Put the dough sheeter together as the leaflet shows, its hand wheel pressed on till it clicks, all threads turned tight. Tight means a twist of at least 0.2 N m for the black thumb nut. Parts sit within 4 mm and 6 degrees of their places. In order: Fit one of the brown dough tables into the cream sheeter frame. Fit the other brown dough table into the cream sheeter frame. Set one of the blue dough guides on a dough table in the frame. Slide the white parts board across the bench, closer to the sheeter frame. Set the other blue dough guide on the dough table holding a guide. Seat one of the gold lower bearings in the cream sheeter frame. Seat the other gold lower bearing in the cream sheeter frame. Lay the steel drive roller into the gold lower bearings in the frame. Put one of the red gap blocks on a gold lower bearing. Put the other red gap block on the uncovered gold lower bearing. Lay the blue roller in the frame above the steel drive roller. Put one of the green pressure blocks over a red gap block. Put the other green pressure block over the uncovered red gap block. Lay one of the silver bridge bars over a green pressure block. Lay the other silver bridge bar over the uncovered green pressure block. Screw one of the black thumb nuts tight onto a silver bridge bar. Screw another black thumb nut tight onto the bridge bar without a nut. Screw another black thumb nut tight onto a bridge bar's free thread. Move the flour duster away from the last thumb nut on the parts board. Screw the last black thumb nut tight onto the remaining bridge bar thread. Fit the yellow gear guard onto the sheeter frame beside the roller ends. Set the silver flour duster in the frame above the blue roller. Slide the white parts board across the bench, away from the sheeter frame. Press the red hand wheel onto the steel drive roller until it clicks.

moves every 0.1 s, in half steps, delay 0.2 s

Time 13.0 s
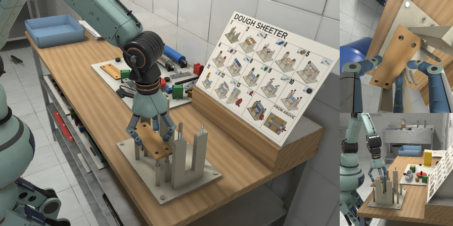C534 R494632416509600504585490552058t500456646i525523645m475523645e419526440

hold
Ri498487498m503485497
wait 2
R500502500
R503506499501500503500
R503510499503500503500
R503510499504500501500
R503510499
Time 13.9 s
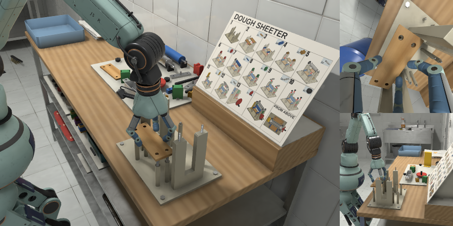C534 R494634416507600506585491552058t500456646i525522645m475523645e420527440

R501510498
R500510500
R500512500
R500512500
R500510500
